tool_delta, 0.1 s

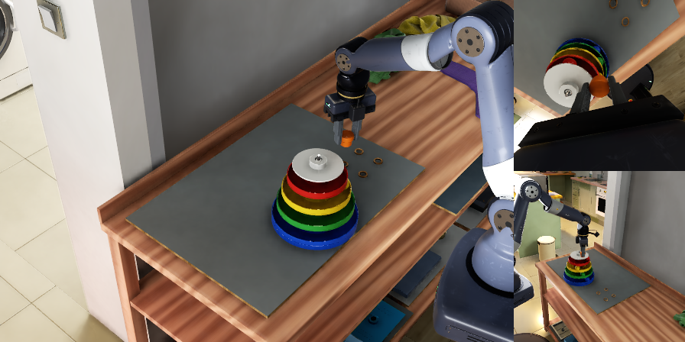R 212 1036 1342, 0 100 1, 93 0 38, 35. Base. Camera 1280, 0 65 76, 100 0 0

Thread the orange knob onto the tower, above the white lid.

R493454487500500485498
